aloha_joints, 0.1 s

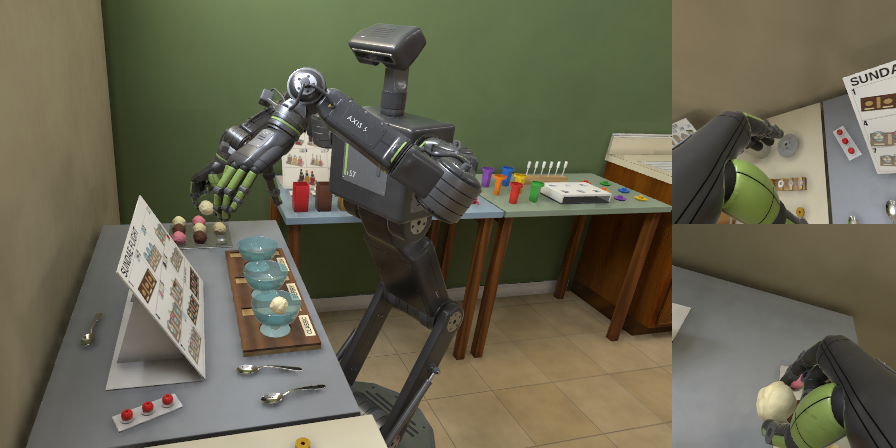R joints 80 113 -98 131 55 -50 79, 316 -448 164, 9 28 -96, 76 -64 -12, 23, tips 15 20 124, 15 72 125, 6 44 63, -10 42 56, -22 41 51. L joints 97 39 -66 97 68 -96 52, 542 166 405, 0 0 -100, -100 0 0, 96, tips 15 12 123, 21 -106 124, 4 -106 125, -13 -107 122, -28 -104 102. Torso joints 468. Base. Camera 989 891 722, -62 -69 -38, -76 64 8
[1.694, 0.673, -1.160, 1.692, 1.179, -1.680, 0.914, 1.00, 0.015, 0.012, 0.123, 0.021, -0.106, 0.124, 0.004, -0.106, 0.125, -0.013, -0.107, 0.122, -0.028, -0.104, 0.102, 1.401, 1.966, -1.715, 2.293, 0.964, -0.871, 1.371, 0.24, 0.015, 0.020, 0.124, 0.015, 0.072, 0.125, 0.006, 0.044, 0.063, -0.010, 0.042, 0.056, -0.022, 0.041, 0.051, 0.468, 0.000, 0.000, 0.000]

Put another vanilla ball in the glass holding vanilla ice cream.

[1.697, 0.671, -1.158, 1.689, 1.182, -1.683, 0.912, 1.00, 0.015, 0.012, 0.123, 0.021, -0.106, 0.124, 0.004, -0.106, 0.125, -0.013, -0.107, 0.122, -0.028, -0.104, 0.102, 1.419, 1.815, -1.663, 2.357, 0.948, -0.993, 1.474, 0.08, 0.016, 0.032, 0.122, 0.016, 0.061, 0.123, 0.006, 0.045, 0.063, -0.010, 0.044, 0.055, -0.021, 0.041, 0.051, 0.466, 0.000, 0.000, 0.000]
